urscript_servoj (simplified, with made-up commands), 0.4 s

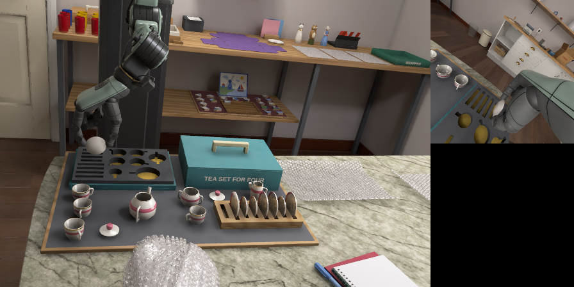R joints 7 5 91 -37 -92 84, 505 -177 93, 1 0 -100, -6 -100 0, 27, tips 19 24 149, 19 86 150, 8 54 76, -13 51 67. Torso joints 773. Base. Camera 1435 -238 557, -84 34 -43, 31 94 14
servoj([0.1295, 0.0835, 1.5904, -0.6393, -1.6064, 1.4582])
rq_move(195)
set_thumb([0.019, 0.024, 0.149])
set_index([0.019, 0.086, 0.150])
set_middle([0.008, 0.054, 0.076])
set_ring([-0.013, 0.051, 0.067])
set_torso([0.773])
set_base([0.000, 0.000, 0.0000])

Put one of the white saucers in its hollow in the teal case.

servoj([0.1496, 0.0841, 1.5444, -0.6480, -1.5914, 1.5160])
rq_move(229)
set_thumb([0.020, 0.035, 0.147])
set_index([0.021, 0.076, 0.148])
set_middle([0.008, 0.053, 0.076])
set_base([0.000, 0.000, 0.0001])
